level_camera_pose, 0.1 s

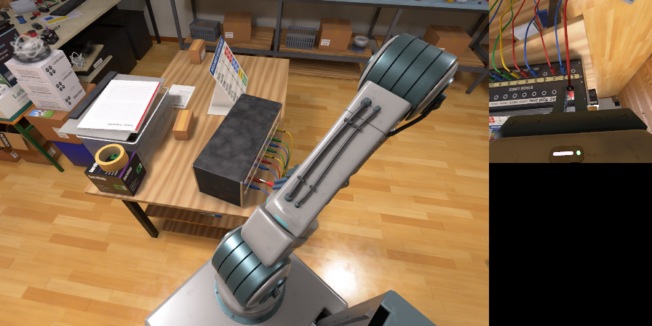R 113 701 452, -63 72 29, -42 0 -91, 13. Base. Head -44 52. Camera 1615, 0 79 62, 100 0 0
R528675363437572529458500409013 B500500500 E500500

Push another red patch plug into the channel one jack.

R526686363441576526460500408000
